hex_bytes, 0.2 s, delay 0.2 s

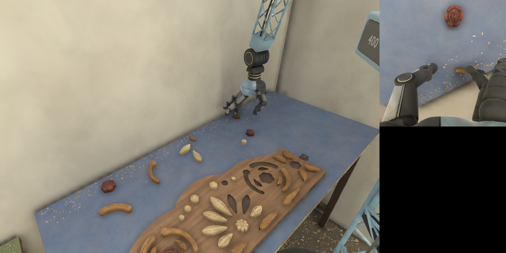R 287 598 997, 2 100 0, -100 2 2, 70, tips 0 -24 176, 30 123 159, 0 68 178, -30 124 157. Base. Camera 661, -2 56 83, 100 4 0

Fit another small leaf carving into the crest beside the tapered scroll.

7E082B8047EA8153F8A7F80080080080080080080079D7FF800800800800800800
